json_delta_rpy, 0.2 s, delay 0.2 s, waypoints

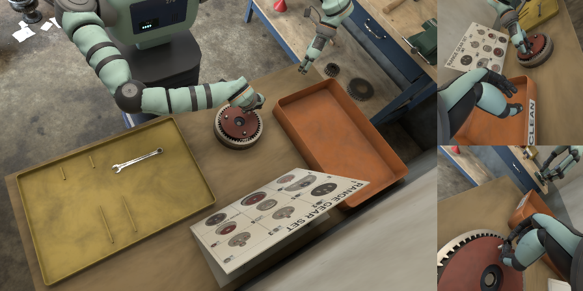R 465 176 72, 0 0 -100, 1 100 0, 3, tips 15 27 90, 15 49 92, 6 36 58. L 431 388 168, 1 0 -100, -64 77 0, 20, tips 12 -23 104, 20 -55 106, 6 -56 105. Base. Camera 828 -257 890, -32 29 -90, 47 88 12

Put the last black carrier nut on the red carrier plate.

{"right": {"position": {"x": -0.1, "y": -1.0, "z": -6.3}, "rotation": {"roll": 0.2, "pitch": -0.1, "yaw": -0.2}, "grip": 0.01, "thumb": {"thumb_x": 0.2, "thumb_y": 1.5, "thumb_z": -0.2}, "index": {"index_x": 0.1, "index_y": -1.0, "index_z": -0.6}, "middle": {"middle_x": 0.0, "middle_y": 0.0, "middle_z": -0.1}}, "left": {"position": {"x": -0.1, "y": -1.2, "z": 0.5}, "rotation": {"roll": 0.1, "pitch": 0.2, "yaw": -0.5}, "thumb": {"thumb_x": 0.3, "thumb_y": -0.8, "thumb_z": 0.0}, "index": {"index_x": -0.2, "index_y": -0.2, "index_z": 0.0}, "middle": {"middle_x": 0.0, "middle_y": -0.1, "middle_z": 0.0}}, "base": {"forward": 0.0, "left": 0.4, "turn_left": 0.0}}
